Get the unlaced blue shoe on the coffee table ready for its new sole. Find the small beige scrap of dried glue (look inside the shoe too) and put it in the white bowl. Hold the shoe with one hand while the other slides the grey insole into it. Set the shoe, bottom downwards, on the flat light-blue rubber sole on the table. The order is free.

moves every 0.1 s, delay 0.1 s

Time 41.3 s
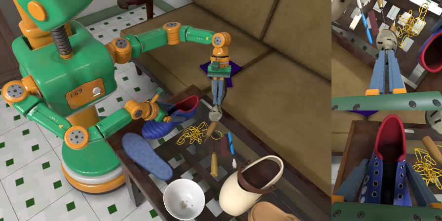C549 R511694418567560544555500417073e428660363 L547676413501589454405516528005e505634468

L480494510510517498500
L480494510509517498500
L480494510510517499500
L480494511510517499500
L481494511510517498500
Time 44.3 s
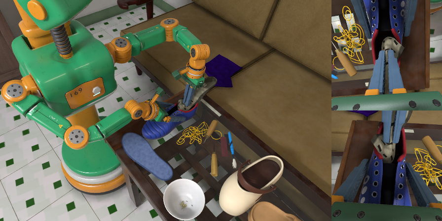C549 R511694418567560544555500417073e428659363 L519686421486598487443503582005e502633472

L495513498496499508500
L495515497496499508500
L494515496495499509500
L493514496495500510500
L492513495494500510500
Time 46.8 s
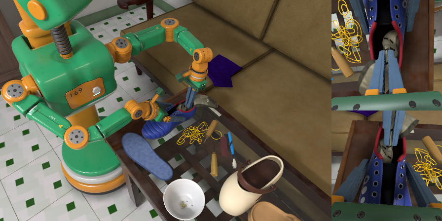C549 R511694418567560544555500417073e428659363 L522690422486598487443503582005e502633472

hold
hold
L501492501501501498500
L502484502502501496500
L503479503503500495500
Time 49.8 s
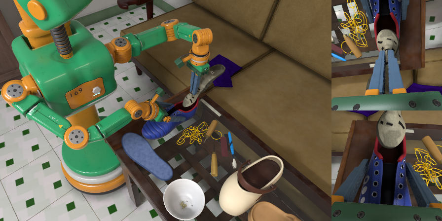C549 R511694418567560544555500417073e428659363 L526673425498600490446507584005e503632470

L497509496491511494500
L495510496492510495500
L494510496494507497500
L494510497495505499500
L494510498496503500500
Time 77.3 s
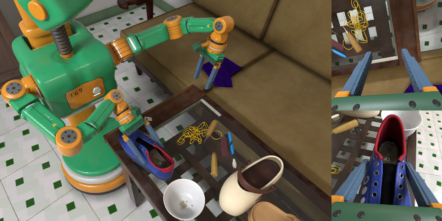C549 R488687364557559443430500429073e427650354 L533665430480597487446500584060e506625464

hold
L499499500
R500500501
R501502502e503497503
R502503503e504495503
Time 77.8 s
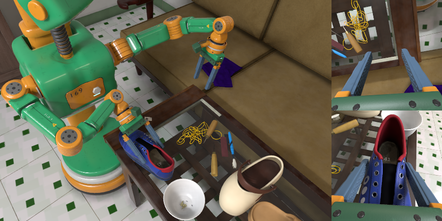C549 R488687364557559443429500429073e427650354 L533665430481597487446500584060e506625464

R502503503e503495502
R501504503501499501500e502496501
R500504502e502496501
R500504502e502498502
R500505501e502497502
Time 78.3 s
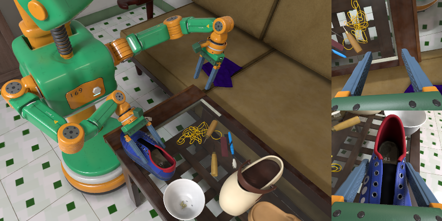C549 R489689365557560444430500428073e428648355 L533665430480597487446500584060e506625464

R499505500e502496501
R499505500e502496501
R499505500e502497502
R499504500e502496502
R499499500500500500500e500500500
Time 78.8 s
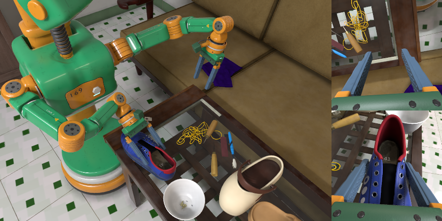C549 R490692365558560444430501428073e429646355 L533664430481597487446500584060e506625464

hold
hold
hold
hold
hold
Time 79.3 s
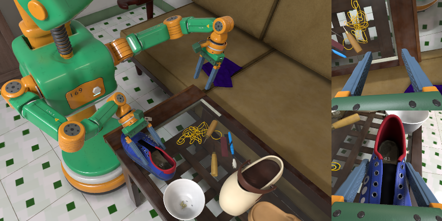C549 R490692365557560444430500428073e429646355 L533665430481597487446500584060e506625464

R499500500 L496501492500499500497
R499501500e502497502 L493503482500499500490
Re502495501 L489506470500498499500
L486508461500497499492
L483509455500496500500
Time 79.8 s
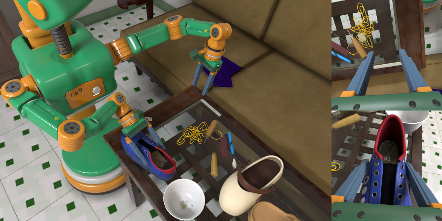C549 R490692365558560444430501428073e429645355 L530667420482598488444500583042e506624463

L481509452500496500492
L480508451499496499500
L479506452499496499492
L478505454499496500500
L477504454498496500492e500489469
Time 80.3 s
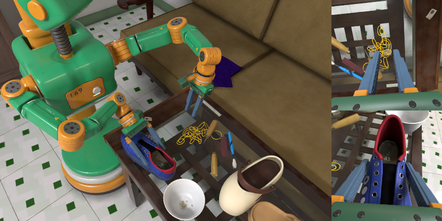C549 R490692365558560444430501428073e429645355 L518671393484598489438499579026e509618446

L476503455498496499500
L476502456499496499492
L475501457499496500500
L474500458499496500497
L474499460499497499500
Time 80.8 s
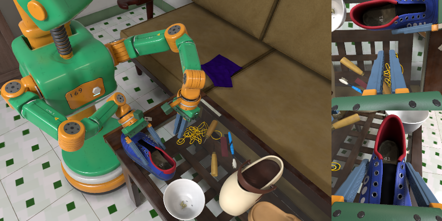C549 R490692365558560444430501428073e430645355 L507673372486598489433499574004e507614431

L475499463498497499495
L479499470498497500500
L485499479499498500500
L492499488499499500500
hold
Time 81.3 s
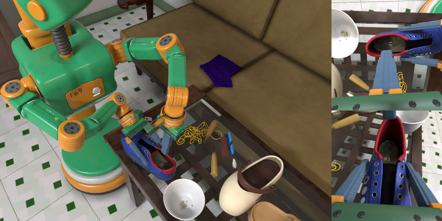C549 R490692365558560444430501428073e430645355 L496672356487598488430500571000e500614414

hold
hold
hold
L500507499501500498500
L501516498503500497500
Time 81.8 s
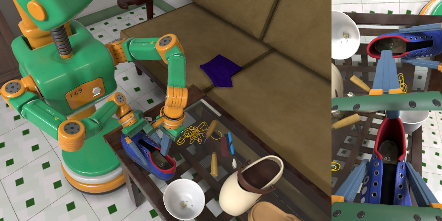C549 R490692365558560444430501428073e430645355 L497673356488599488430500571000e500614414

L502522497504500496500
L503524496504500496500
L503524497503500496500
L502523497502500496500e495508489
L501522498502500497500
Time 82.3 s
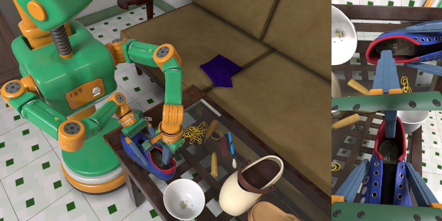C549 R490692365558560444430501428073e430645355 L498685354494600494430500571000e499618409

L500520498
L500518499501500499500
L500515499501500498500
L500509499
hold
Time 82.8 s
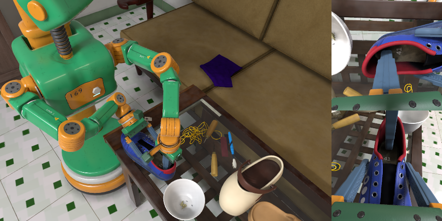C549 R490692365558560444430501428073e430645355 L498695353497600497430500571000e497623405

hold
hold
L499500501
L499502501
L500504500
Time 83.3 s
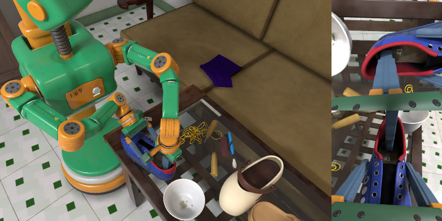C549 R490692365558560444430501428073e430645355 L498695353497600497430500571000e497624405

L500505500
L499504500
L499504500
L499505500
L499505501
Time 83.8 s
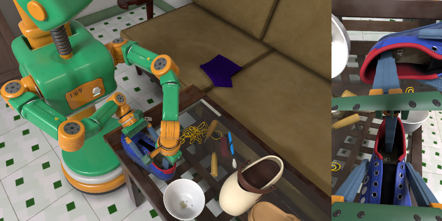C549 R490692365558560444430501428073e430645355 L499698353497600497430500571000e497625404

L499504501
L499504500
L499504500
R499499500500500500500 L500500500
hold
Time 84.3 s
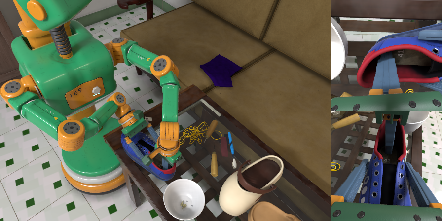C549 R490692365558560444430501428073e429645355 L498699353497600497430500571000e497626404

hold
hold
hold
hold
hold
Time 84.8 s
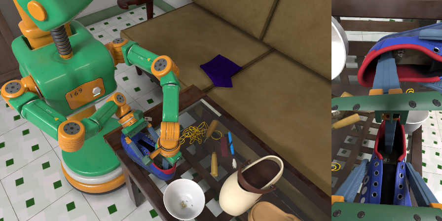C549 R490692365558560445430501428073e429645355 L498699353497600497430500571000e497626404

hold
L500501500
L498502502
L495501504
L494501505
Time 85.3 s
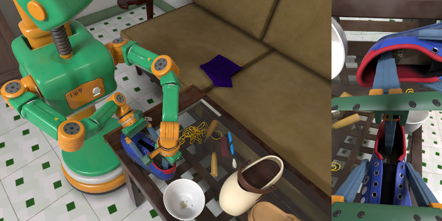C549 R490692365558560445430501428073e429645355 L498699354497600497430500571000e497626404

L494501506501500500500
L493501506
L494500506
L496495504
L498488502
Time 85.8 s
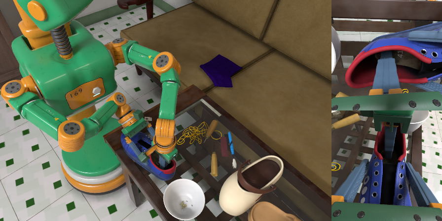C549 R490692365558560444430501428073e429645355 L496699356498600497430500571000e498624406

L500481500
L501478499499500500500
L501475499498500501500
L500472500498500503500
L500469499497500504500
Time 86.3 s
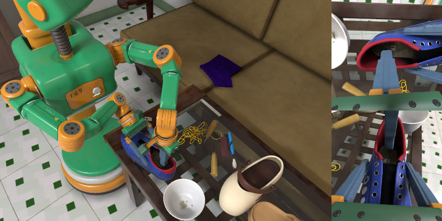C549 R490692365558560444430501428073e430645355 L496686356495600495430500571000e499618409

L500470499496500504500
L500474500497500503500
L500480500498500502500
L500490500
L499497500
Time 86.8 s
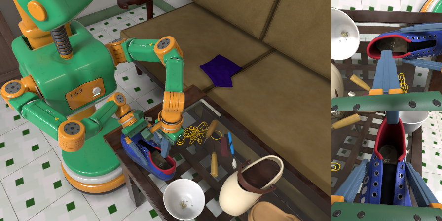C549 R490692365558560444430501428073e429645355 L497674356490599490430500571000e499614412

hold
hold
R499500500500500500510 L503496504
L508491508500500500510
L513487513498498501508
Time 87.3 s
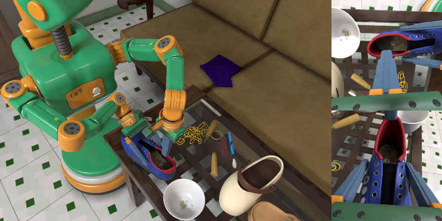C549 R490692365558560444430501428080e429645355 L498673357490599490430500571000e499614413

L517486517497497502510
R500500501 L518489521495494504500
R499499501 L517493523493492505524
R497491502502500501500e501490498 L517496523491491506500e512504539
R496483503503500503500e501479496 L516497522491490507514
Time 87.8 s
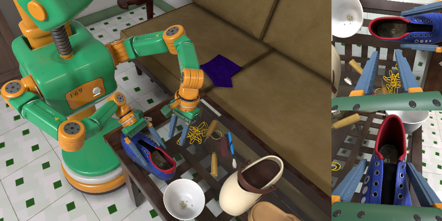C549 R489691365558560445430501428080e430645355 L507667367485597479423502564034e506613427

R495477504504500505500e502471498 L515498522491490507500
R493474504505499506500e499473495 L515498522491490506515
R489472499504496505500e491477488 L516498521492490506500
R484472492503492503500 L515498520492490506507
R481473486502489502500 L512498517493492505500
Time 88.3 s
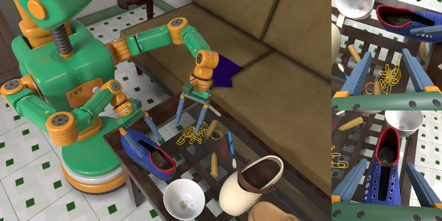C549 R485678366555569453434501425080e428632352 L516666378479589459412501548070e509618448

R480474483501488502500 L509498513495494503500
R483478484501489502500 L505499507
R487484488500492501500 L501500502500499500500
R493491493500496501500
hold
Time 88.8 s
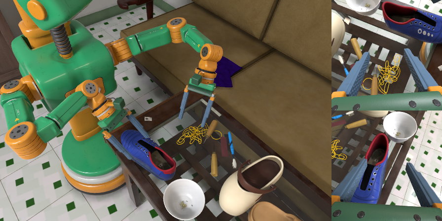C549 R477667359561571465449501414080e412625338 L520666382478585451409500542070e509623456

hold
R499501500499500500500
hold
hold
hold
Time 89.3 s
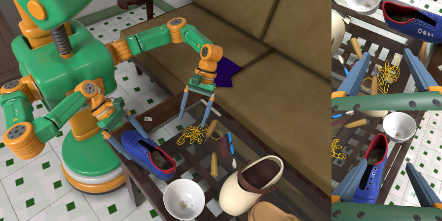C549 R477667359560572465450500413080e411625338 L520666382478585452409500542070e509623456

hold
hold
hold
hold
hold
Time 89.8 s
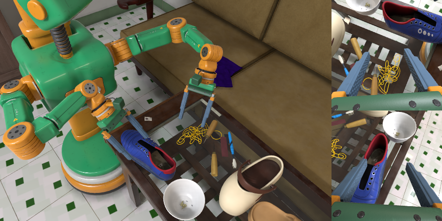C549 R477667359560572465450500414080e411625338 L520666382478585452409500542070e509623456

hold
hold
hold
hold
hold
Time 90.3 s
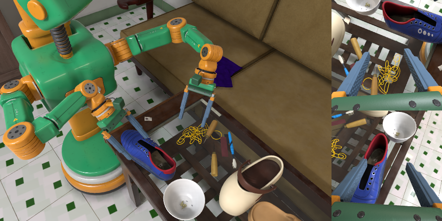C549 R477667359560572465450500414080e411625338 L520666382478585452409500542070e509623456

hold
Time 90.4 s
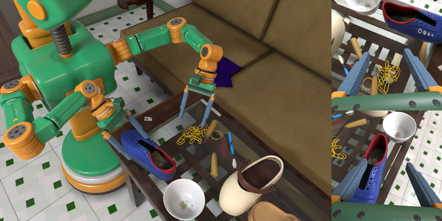C549 R477667359560572465450500414080e411625338 L520666382478585452409500542070e509623456

hold
R499499500
hold
hold
hold
hold
R499500500
done
